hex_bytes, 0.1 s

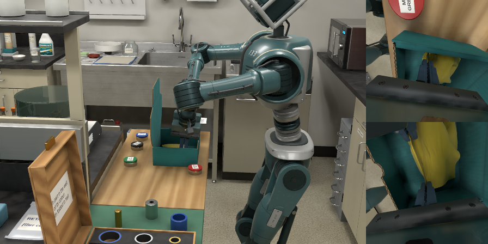R 7 719 1837, -14 98 -12, -99 -13 8, 3. L 5 718 1725, -11 99 13, -99 -12 9, 3. Base. Camera 760, 0 33 94, 100 -1 0

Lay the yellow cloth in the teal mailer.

8007C283385080680CD218127C38298488007F6D15800800800
